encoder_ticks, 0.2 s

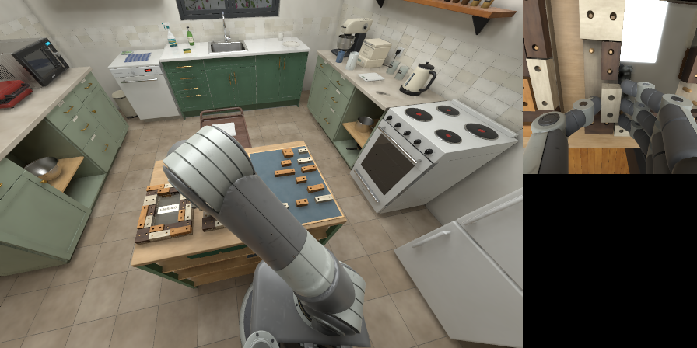R joints -66 39 -18 103 1 49 104, 404 421 70, 1 -4 -100, 25 -97 4, 24, tips 0 -24 176, 30 24 178, 0 24 178, -30 24 178. Torso joints 832. Base. Camera 16 160 815, 63 3 -78, 4 -100 0
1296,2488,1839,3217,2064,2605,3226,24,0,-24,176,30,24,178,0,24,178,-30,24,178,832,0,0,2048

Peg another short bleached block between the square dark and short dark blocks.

1297,2487,1840,3218,2064,2604,3225,9,0,-17,174,30,20,177,0,19,177,-30,19,177,832,0,0,2048
